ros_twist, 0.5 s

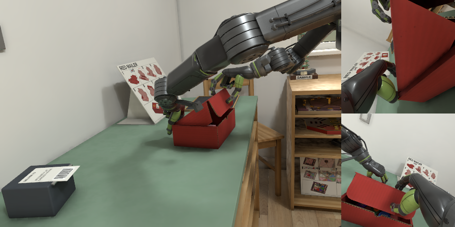R 462 -33 922, 49 19 -85, 87 -14 47, 44, tips 16 18 124, 23 75 125, 6 78 125, -10 40 63, -21 40 56. L 622 50 831, 35 -23 -91, 6 97 -23, 46, tips 15 -16 124, 23 -77 126, 6 -77 125, -10 -40 66, -21 -39 60. Base. Camera 244 954 1132, 38 -89 -25, -93 -37 -10

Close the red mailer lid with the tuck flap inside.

right_twist: {linear: {x: 0.002, y: 0.002, z: -0.004}, angular: {x: 0.01, y: -0.13, z: 0.00}}
right_gripper: {position: 0.026}
right_thumb: {thumb_x: 0.001, thumb_y: 0.006, thumb_z: -0.002}
right_index: {index_x: 0.000, index_y: -0.006, index_z: 0.001}
right_middle: {middle_x: 0.000, middle_y: -0.002, middle_z: 0.001}
right_ring: {ring_x: -0.002, ring_y: 0.002, ring_z: -0.006}
right_little: {little_x: 0.000, little_y: 0.000, little_z: -0.004}
left_twist: {linear: {x: 0.000, y: 0.000, z: 0.000}, angular: {x: 0.00, y: 0.00, z: 0.00}}
left_gripper: {position: 0.046}
left_thumb: {thumb_x: 0.000, thumb_y: 0.000, thumb_z: 0.000}
left_index: {index_x: 0.000, index_y: 0.000, index_z: 0.000}
left_middle: {middle_x: 0.000, middle_y: 0.000, middle_z: 0.000}
left_ring: {ring_x: 0.000, ring_y: 0.000, ring_z: 0.000}
left_little: {little_x: 0.000, little_y: 0.000, little_z: 0.000}
cmd_vel: {linear: {x: 0.000, y: 0.000}, angular: {z: 0.000}}
